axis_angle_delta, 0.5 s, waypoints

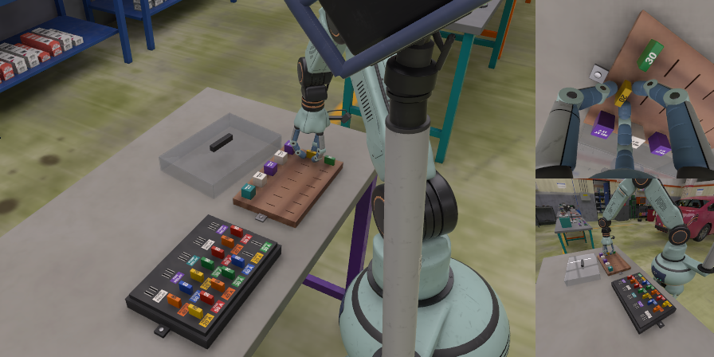R 349 -342 36, -1 1 -100, 0 100 1, 23, tips 0 -19 146, 17 10 147, -17 9 146. Base. Camera -170 766 904, 40 -68 -62, -86 -51 0

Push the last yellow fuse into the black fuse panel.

position: 0.0 0.0 0.0; rotation: -0.30 -0.95 -0.10 0.4; gripper: 0.2; thumb: 0.0 1.1 -0.4; index: -1.3 -0.8 -0.5; middle: 1.4 -0.8 -0.5
base: 0.0 0.0 0.0
